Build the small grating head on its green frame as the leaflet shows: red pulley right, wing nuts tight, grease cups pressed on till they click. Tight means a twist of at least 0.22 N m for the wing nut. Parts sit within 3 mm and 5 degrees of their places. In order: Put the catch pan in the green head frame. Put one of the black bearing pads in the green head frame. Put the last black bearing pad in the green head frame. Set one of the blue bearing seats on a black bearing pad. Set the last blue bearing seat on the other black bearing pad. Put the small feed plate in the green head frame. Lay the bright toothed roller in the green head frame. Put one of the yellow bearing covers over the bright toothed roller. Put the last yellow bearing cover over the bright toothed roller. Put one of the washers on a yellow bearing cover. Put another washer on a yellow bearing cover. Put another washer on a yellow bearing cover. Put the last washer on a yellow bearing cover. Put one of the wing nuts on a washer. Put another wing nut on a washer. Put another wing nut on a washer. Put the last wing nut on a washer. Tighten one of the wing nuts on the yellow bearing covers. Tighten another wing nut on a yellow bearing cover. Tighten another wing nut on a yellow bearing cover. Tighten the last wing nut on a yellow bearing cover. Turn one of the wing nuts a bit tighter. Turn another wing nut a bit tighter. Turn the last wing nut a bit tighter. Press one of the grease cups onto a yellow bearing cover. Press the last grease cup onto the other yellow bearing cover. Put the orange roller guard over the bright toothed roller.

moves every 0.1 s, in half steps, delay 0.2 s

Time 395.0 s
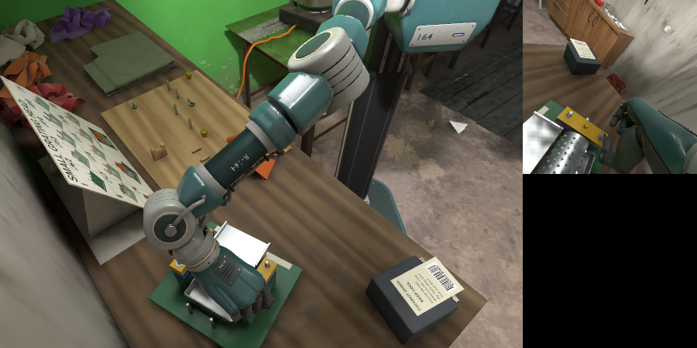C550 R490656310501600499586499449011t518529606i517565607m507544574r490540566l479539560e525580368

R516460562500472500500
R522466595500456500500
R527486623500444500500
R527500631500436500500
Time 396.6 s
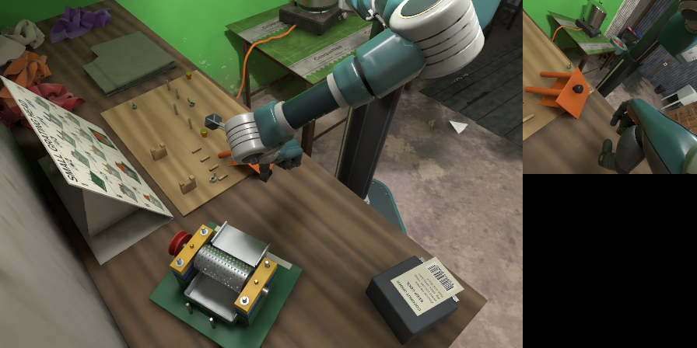C550 R506659387501600499554500584015t517526606i517567608m507544574r490540566l479539560e559562367

R525528615502436500500e480468511
R522528591502450500500
R516524564500466502500
R511522550500474502500
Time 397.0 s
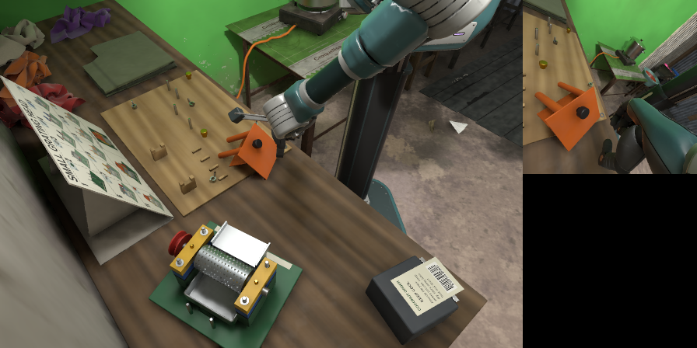C550 R510664411501600500508500600015t517526606i517567608m507544574r490540566l479539560e557551370

R511522550500476500500e494528488
R511524548500478500500e518552484
R509532538502480500500e547582479
R507542526502482500500e564602480
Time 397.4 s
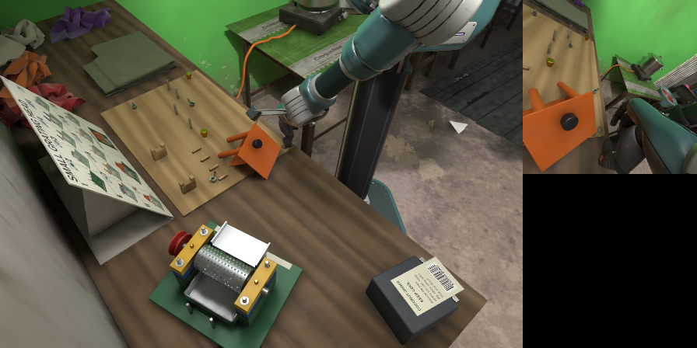C550 R513670423500600500486500599015t517526606i517567608m507544574r490540566l479539560e554554369

R504544518500484500500e558598489
R502526510498490502500e532556497
Re512516500
R500500504
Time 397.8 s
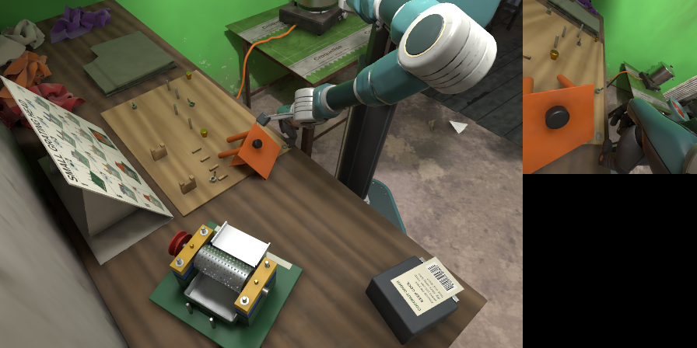C550 R514678429500600501472499596015t517526606i517567608m507544574r490540566l479539560e565573365

hold
R502500502
hold
hold
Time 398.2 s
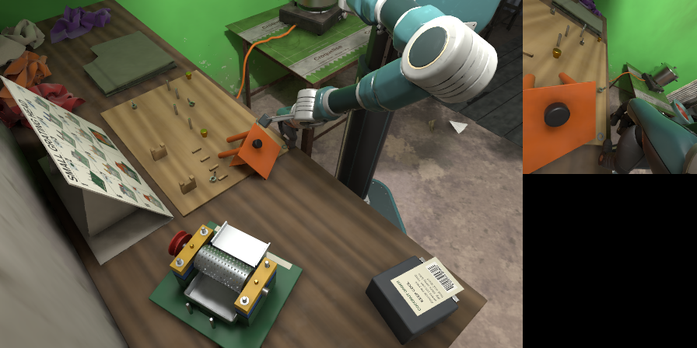C550 R514679429499600501471499596015t517526606i517567608m507544574r490540566l479539560e566575365

R502500502
R502502500
hold
hold
hold
